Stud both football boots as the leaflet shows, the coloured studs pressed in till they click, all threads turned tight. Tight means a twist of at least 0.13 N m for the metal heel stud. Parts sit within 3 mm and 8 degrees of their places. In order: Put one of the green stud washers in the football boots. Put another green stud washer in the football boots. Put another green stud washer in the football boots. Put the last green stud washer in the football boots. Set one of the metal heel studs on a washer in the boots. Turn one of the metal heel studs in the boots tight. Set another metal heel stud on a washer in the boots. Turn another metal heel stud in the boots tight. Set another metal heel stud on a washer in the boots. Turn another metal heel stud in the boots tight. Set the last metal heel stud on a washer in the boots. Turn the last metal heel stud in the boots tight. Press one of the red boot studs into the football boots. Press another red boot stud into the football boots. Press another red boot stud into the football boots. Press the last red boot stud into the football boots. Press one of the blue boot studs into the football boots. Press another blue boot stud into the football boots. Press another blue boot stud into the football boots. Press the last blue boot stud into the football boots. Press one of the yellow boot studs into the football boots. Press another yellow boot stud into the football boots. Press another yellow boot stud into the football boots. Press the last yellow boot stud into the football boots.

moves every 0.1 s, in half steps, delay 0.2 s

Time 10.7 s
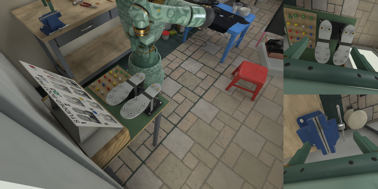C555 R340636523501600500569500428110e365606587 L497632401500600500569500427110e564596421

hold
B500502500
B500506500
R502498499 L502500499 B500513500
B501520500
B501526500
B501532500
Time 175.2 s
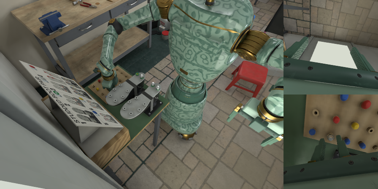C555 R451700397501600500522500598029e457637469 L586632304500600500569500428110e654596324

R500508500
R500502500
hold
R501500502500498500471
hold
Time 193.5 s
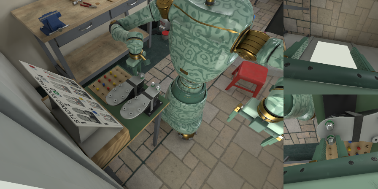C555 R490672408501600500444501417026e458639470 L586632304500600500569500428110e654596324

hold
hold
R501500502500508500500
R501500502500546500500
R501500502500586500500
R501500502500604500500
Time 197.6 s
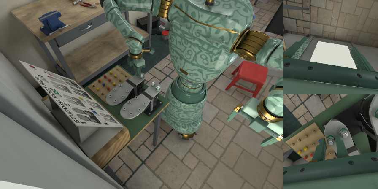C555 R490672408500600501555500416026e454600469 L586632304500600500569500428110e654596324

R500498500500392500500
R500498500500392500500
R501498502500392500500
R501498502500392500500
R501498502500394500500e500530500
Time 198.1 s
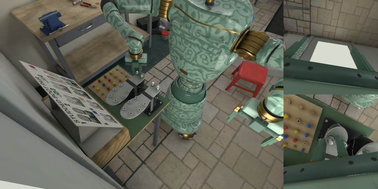C555 R490671408501600500600499501026e453606470 L586632304500600500569500428110e654596324

R500498500500392500500
R500498500500392500500
R501498502498394501500
R501500502498394501500
R500500500500392500500
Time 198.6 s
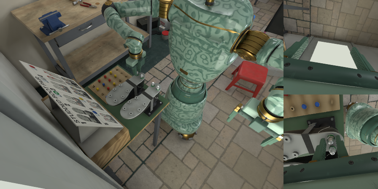C555 R490671408501600501553499585026e453613471 L586632304500600500569500428110e654596324

R500500500500392500500
R500500500500392500500e503534498
R501500502498392501500
R501502502498392501500
R501502502500392500500
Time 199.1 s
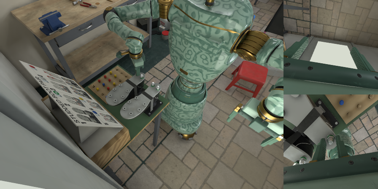C555 R490671408501600501457500590026e453621471 L586633304500600500569500428110e654596324

R501502502500392500500
R500502500500392500500
R502500499500392500500e508532494
R502500499498394501500
R501502502498392501500
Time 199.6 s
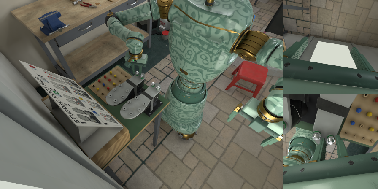C555 R490671408501600501401501512026e454628471 L586632304500600500569500428110e654596324

R501502502500392500500e512536496
R500502500500392500500
R500502500500418500500
R501500502500458500500
hold
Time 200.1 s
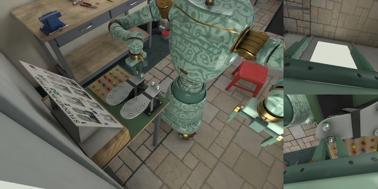C555 R490672408501600500436501424026e457638470 L586632304500600500569500428110e654596324

hold
R500500500500502500474
hold
hold
hold
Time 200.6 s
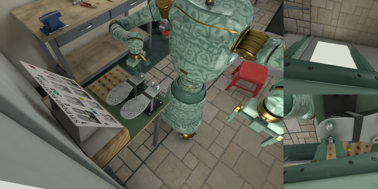C555 R490672408501600500444501417017e458639469 L586632304500600500569500428110e654596324

R501498502500524500500
R501500502500568500500
R501500502500596500500e490474503
R501500502500608500500
R501500502500608500500
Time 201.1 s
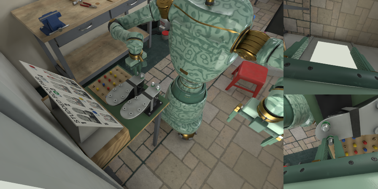C555 R490672408501600500420501440017e457637470 L586632304500600500569500428110e654596324

R501500502502610499500
R501500502502608499500e494472502
R502500503502606499500
R502498503502608499500
R502498503502608499500
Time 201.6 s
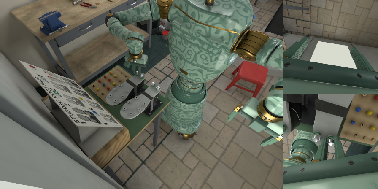C555 R490672408501600500406501535017e455629471 L586632304500600500569500428110e653596324

R504498502502606499500
R504498502502608499500
R503498500502608499500e497478500
R503498500500606500500
R503498500500608500500
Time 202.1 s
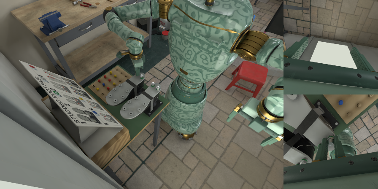C555 R490672408500600500480500598017e453620471 L586632304500600500569500428110e653596324

R503498500499606498500
R503500500499608498500
R503500500500608500500
R503498500500606500500
R503498500499606498500
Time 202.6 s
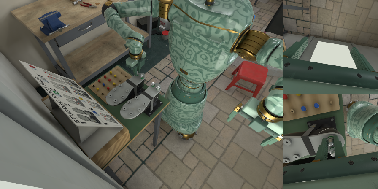C555 R490672408500600500572500569017e453614471 L586632304500600500569500428110e654596324

R502498499499608498500
R502498499500610500500
R502498499500608500500
R502498499499608498500
R500498500499608498500
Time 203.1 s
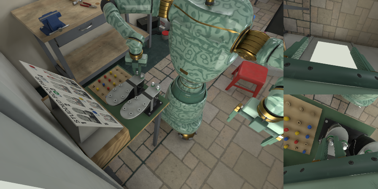C555 R490672408500600500597500476017e453606470 L586632304500600500569500428110e654596324

R500498500500606500500e502480499
R500498500500582500500
R500498500500542500500
hold
hold
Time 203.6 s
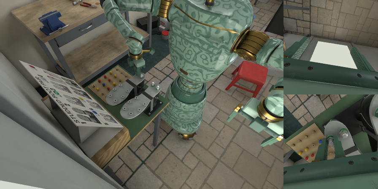C555 R490672408500600501544500410017e454601469 L586632304500600500569500428110e654596324

R500498500500498500510
R500498500500500500509
R500498500500500500500
hold
R501500502500492500500
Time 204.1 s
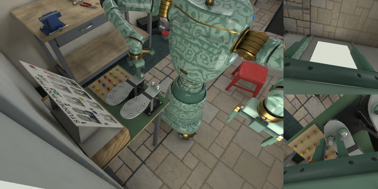C555 R490672408500600501542500409026e454600469 L586632304500600500569500428110e654596324

R501500502500454500500
R500498500500416500500
R500498500500396500500
R501498502500392500500
R501498502500392500500
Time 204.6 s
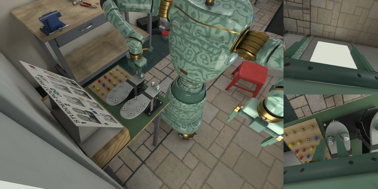C555 R490672408501600501576500435026e454602469 L586632304500600500569500428110e654596324

R500498500500392500500
R500498500500392500500
R501498502500392500500
R501498502500392500500
R500498500500394500500e500532503
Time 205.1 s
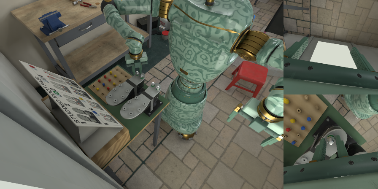C555 R490671408501600500595499530026e453608470 L586632304500600500569500428110e654596324

R500498500498392501500
R501498502498394501500
R501498502500394500500
R500500500500392500500
R500502500500394500500
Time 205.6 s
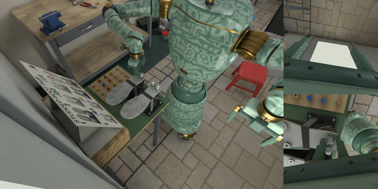C555 R490671408501600500526500597026e453616471 L586632304500600500569500428110e654596324

R500500500498392501500
R501500502498392501500e504536499
R501502502500392500500
R500502500500392500500
R500500500500392500500
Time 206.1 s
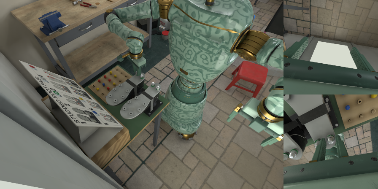C555 R490671408501600500432501574026e454624471 L586633304500600500569500428110e654596324

R503500500500392500500
R503502500498392501500
R500502500498394501500e510536497
R498502501500392500500
R501502502500392500500
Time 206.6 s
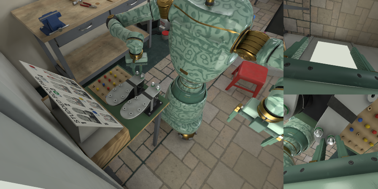C555 R490672408501600500402501481026e455631470 L586632304500600500569500428110e654596324

R501502502500400500500
R500500500500438500500
hold
hold
R501500502500500500474
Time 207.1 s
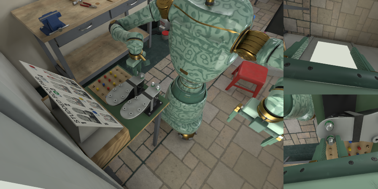C555 R490672408501600500444501417026e458639470 L586632304500600500569500428110e654596324

hold
hold
hold
R501498502500508500500
R501498502500546500500e497492500
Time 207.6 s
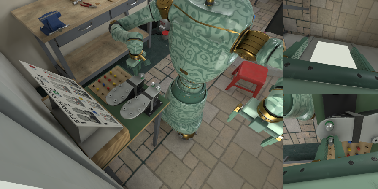C555 R490672408501600500444501417017e458639470 L586633304500600500569500428110e654596324

R501498502500586500500
R501498502500604500500
R501498502500608500500
R501498502500608500500
R501498502502608499500e493472500
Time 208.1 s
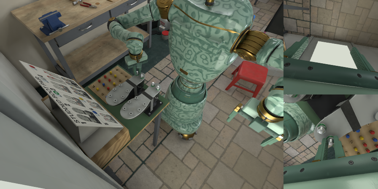C555 R490672408501600500406501466017e456635470 L586632304500600500569500428110e653596324

R501498502502606499500
R501498502500608500500
R501498502500608500500
R501498502502606499500
R503498500502608499500
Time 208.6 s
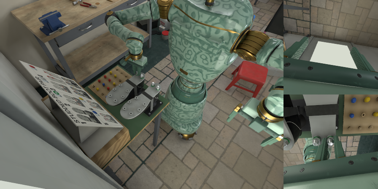C555 R490672408501600500421501561017e454627471 L586632304500600500569500428110e653596324

R503498500500610500500
R503498500500608500500e497478500
R503498500500608500500
R503498500500608500500
R503498500500608500500
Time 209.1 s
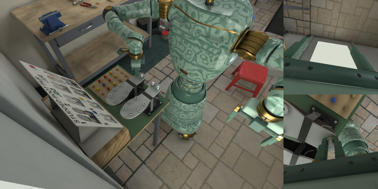C555 R490672408500600500510500599017e453619471 L586633304500600500569500428110e653596324

R503498500500606500500
R503498500499606498500
R503498500499606498500
R503498500500608500500
R502498499500608500500
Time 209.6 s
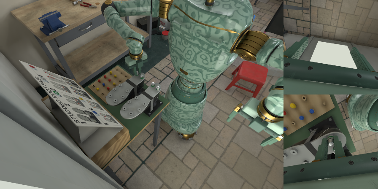C555 R490672408500600500589500545017e453612471 L586632304500600500569500428110e653596324

R502498499499608498500
R502498499499608498500
R500498500500608500500e502480499
R500498500500608500500
R500498500500602500500
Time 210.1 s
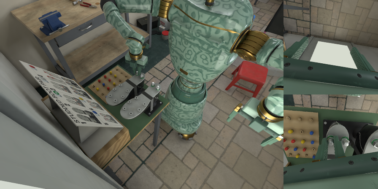C555 R490672408501600500586500449017e453605470 L586632304500600500569500428110e653596324

R500498500500564500500
R501498502500528500500
hold
hold
R501498502500500500510
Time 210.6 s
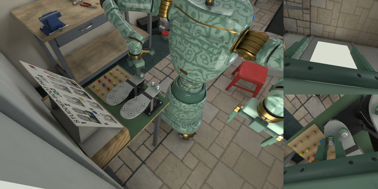C555 R490672408500600501543500410018e454601469 L586633304500600500569500428110e654596324

R501498502500500500507
R500496500
R500484500
R500468500500498500500
R501456502500486500500
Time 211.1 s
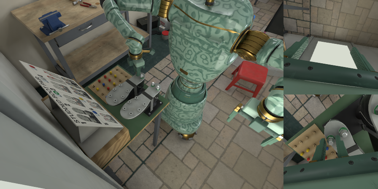C555 R490672408501600501543500410025e454600469 L586632304500600500569500428110e654596324

R501452502500466500500
R500468500500432500500
R500488500500404500500
R500500500500392500500
R498500501500394500503
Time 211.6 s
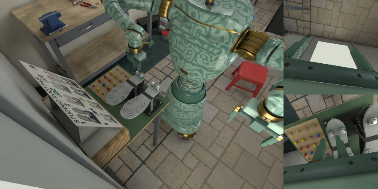C555 R490662408500600500573500431025e454596471 L586632304500600500569500428110e654596324

R484500509500420500500
R465502516500452500500
R437506526500464500500
R416510534501468502500
R410520539501468502500
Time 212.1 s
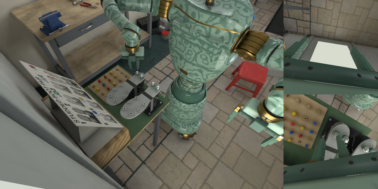C555 R485663410501600500600499498028e453603475 L586632304500600500569500428110e654596324

R411532538500468500500
R414548535498468501500
R419558532500468503500
R424564531501468502500
R424566531501468502500
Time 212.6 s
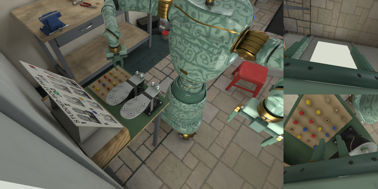C555 R461671420501600500596499528028e454612491 L586632304500600500569500428110e654596324

R425566530498468501500
R426564532498468501500
R433558527500468503500
R444552521500468503500
R465540513498468501500
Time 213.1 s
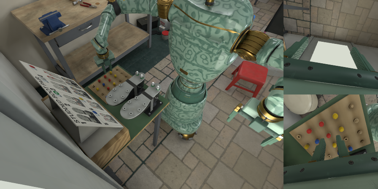C555 R441689428502600501583498555028e455621497 L586632304500600500569500428110e654596324

R482526506498470501500
R494512502498480501500
hold
hold
hold
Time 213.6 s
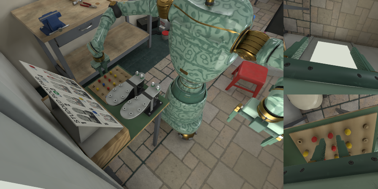C555 R434697430501600500568499574028e456625497 L586632304500600500569500428110e654596324

hold
hold
R500500497
hold
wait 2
R501516502
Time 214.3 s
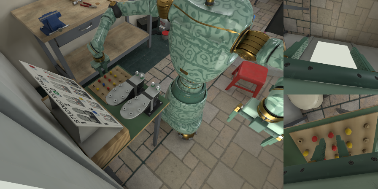C555 R434697430501600500568499573028e456625497 L586632304500600500569500428110e653596324

R501530502
R501530502
R501522502
R501514502
R500508500
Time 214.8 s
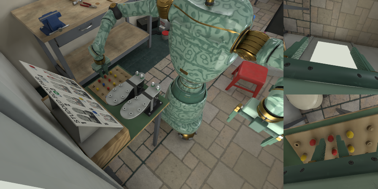C555 R434702430501600500568499573028e456627496 L586632304500600500569500428110e654596324

hold
hold
R500498500500500500472
hold
hold
